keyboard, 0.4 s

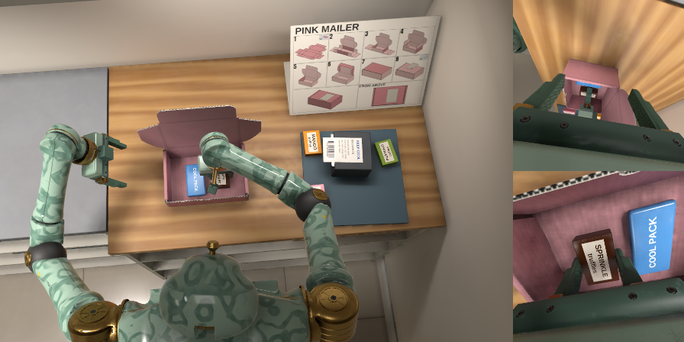R -97 1435 459, 0 100 0, -100 0 -10, 49. L -360 1296 440, 46 89 4, -8 0 100, 100. Base. Camera 2306, 1 95 31, 100 -1 0

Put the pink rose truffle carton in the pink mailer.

R> r3 z10
